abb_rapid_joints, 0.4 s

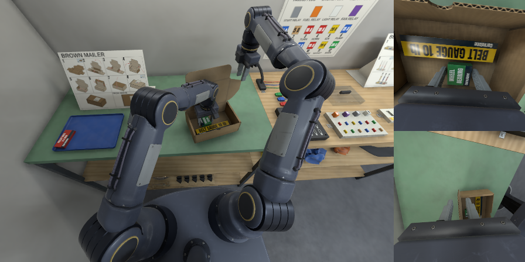R joints 10 43 20 43 -34 96 -98, 601 -314 226, -1 0 -100, -99 -17 1, 31. L joints -40 70 -8 59 -10 63 51, 516 -135 18, 0 0 -100, -17 99 0, 63. Torso joints 510. Base. Head -9 56. Camera 44 -13 651, 55 -9 -83, -16 -99 0
T_ROB_R: MoveAbsJ [9.5,43.4,19.6,43.2,-33.7,96.1,-98.0], vmax, fine, tool0;
T_ROB_R: g_MoveTo 30.6;
T_ROB_L: MoveAbsJ [-39.8,69.6,-7.9,59.3,-10.0,63.4,51.4], vmax, fine, tool0;
T_ROB_L: g_MoveTo 63.4;
Set_torso [509.9];
Set_base [0.0,0.0,0.0];
Set_head [-9.0,56.1];

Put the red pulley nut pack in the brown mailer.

T_ROB_L: MoveAbsJ [-41.3,63.6,-7.8,58.1,-9.7,70.8,50.9], vmax, fine, tool0;
Set_base [0.0,0.1,0.0];
Set_head [-9.2,56.1];
